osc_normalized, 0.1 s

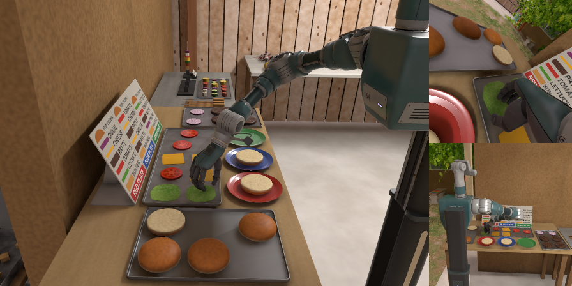R 523 -132 24, 1 0 -100, 74 67 1, 34, tips 15 23 124, 21 71 125, 4 72 125, -12 72 122, -28 74 109. Base. Camera 513 822 639, -1 -90 -43, -100 0 2

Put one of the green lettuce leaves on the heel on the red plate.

[-0.005, 0.006, -0.005, 0.000, 0.000, 0.000, 0.30, 0.000, 0.000, 0.000, 0.000, 0.000, 0.000, 0.000, 0.000, 0.000, 0.000, 0.000, 0.000, 0.000, 0.000, 0.000, 0.000, 0.000, 0.000]
